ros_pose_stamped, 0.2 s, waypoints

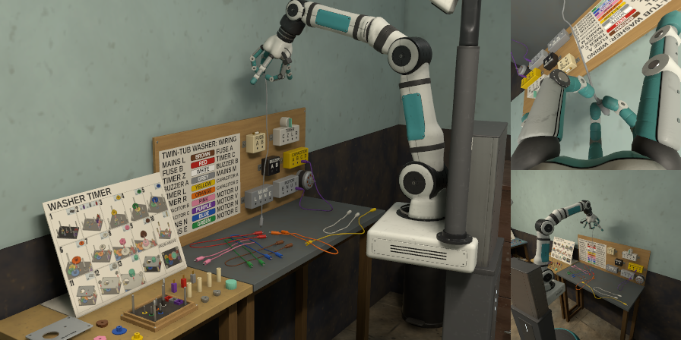R 635 -132 555, 55 -8 -83, 82 -12 55, 19, tips 0 -17 132, 109 -35 133, 11 14 133, -11 14 133, -113 -37 130. Base. Camera -268 1811 721, 42 -88 -22, -90 -43 0
pose: {position: {x: 0.6348, y: -0.1321, z: 0.5547}, orientation: {x: 0.725, y: 0.625, z: 0.189, w: 0.217}}
gripper: {position: 0.0190}
thumb: {thumb_x: 0.0000, thumb_y: -0.0172, thumb_z: 0.1322}
index: {index_x: 0.1092, index_y: -0.0350, index_z: 0.1327}
middle: {middle_x: 0.0111, middle_y: 0.0139, middle_z: 0.1328}
ring: {ring_x: -0.0109, ring_y: 0.0138, ring_z: 0.1327}
little: {little_x: -0.1125, little_y: -0.0366, little_z: 0.1295}
base: {forward: 0.0000, left: 0.0000, turn_left: 0.000}

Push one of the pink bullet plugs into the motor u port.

pose: {position: {x: 0.6092, y: -0.1425, z: 0.5554}, orientation: {x: 0.725, y: 0.629, z: 0.186, w: 0.212}}
gripper: {position: 0.0039}
thumb: {thumb_x: 0.0000, thumb_y: -0.0161, thumb_z: 0.1325}
index: {index_x: 0.1123, index_y: -0.0360, index_z: 0.1295}
middle: {middle_x: -0.0044, middle_y: 0.0135, middle_z: 0.1264}
ring: {ring_x: 0.0050, ring_y: 0.0108, ring_z: 0.1239}
little: {little_x: -0.1129, little_y: -0.0367, little_z: 0.1294}
base: {forward: 0.0001, left: 0.0000, turn_left: 0.000}
